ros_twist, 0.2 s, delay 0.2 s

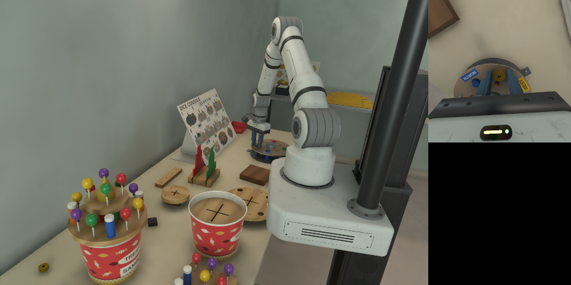R 239 -497 67, 0 -1 -100, 76 -65 0, 30. Base. Camera 196 877 642, 17 -91 -39, -98 -20 4

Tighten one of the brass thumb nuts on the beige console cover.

twist: {linear: {x: 0.000, y: 0.000, z: 0.000}, angular: {x: 0.00, y: 0.00, z: 0.34}}
gripper: {position: 0.000}
cmd_vel: {linear: {x: 0.000, y: 0.000}, angular: {z: 0.00}}
